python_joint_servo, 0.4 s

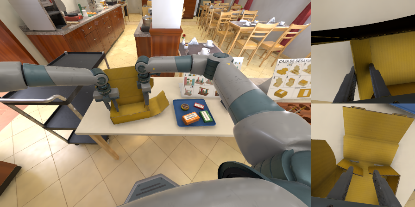R joints 87 25 -93 95 -95 85 -20, 628 -90 84, 2 0 -100, -100 1 -2, 50. L joints 100 25 -118 95 97 -65 65, 625 130 51, 0 0 -100, -2 -100 0, 31. Torso joints 641. Base. Head -15 48. Camera 131 -20 604, 64 -18 -74, -27 -96 0
right.servo_j([1.511, 0.445, -1.620, 1.652, -1.651, 1.487, -0.346])
right.gripper.move(0.050)
left.servo_j([1.742, 0.444, -2.066, 1.664, 1.691, -1.139, 1.132])
left.gripper.move(0.031)
torso.move(0.641)
base.move(0.000, 0.000, 0.000)
head.move(-0.268, 0.836)

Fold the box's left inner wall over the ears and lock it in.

right.servo_j([1.501, 0.441, -1.625, 1.641, -1.645, 1.486, -0.356])
left.servo_j([1.774, 0.470, -2.105, 1.805, 1.510, -1.070, 1.311])
left.gripper.move(0.024)
head.move(-0.266, 0.836)
